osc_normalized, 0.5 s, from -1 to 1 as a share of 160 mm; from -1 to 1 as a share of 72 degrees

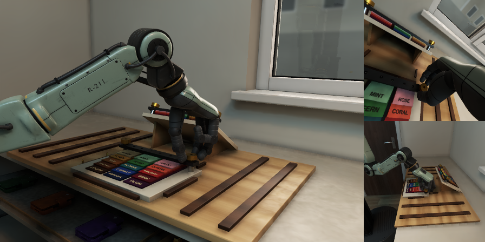R 469 -347 71, -1 0 -100, 83 -56 0, 27, tips 20 33 148, 31 79 149, 9 80 150, -13 48 78. Camera -167 -533 277, 93 31 -20, 32 -95 3

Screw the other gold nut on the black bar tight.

[0.002, 0.001, 0.004, 0.005, -0.001, 0.602, 0.52, 0.000, 0.000, 0.000, 0.000, 0.000, 0.000, 0.000, 0.000, 0.000, 0.000, -0.001, 0.009]
